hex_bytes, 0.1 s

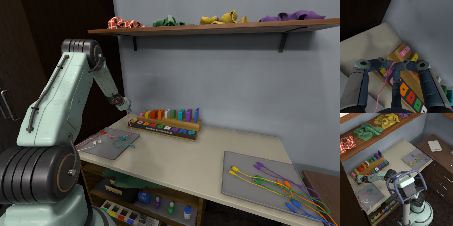R -292 407 1018, 11 62 78, 98 -18 0, 2, tips 0 -13 132, 2 2 132, -9 6 131. Base. Camera 551, 0 40 92, 100 0 0

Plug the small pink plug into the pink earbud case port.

87A86386270E85F847FFF8007DE81A8338198267D1821831800800800
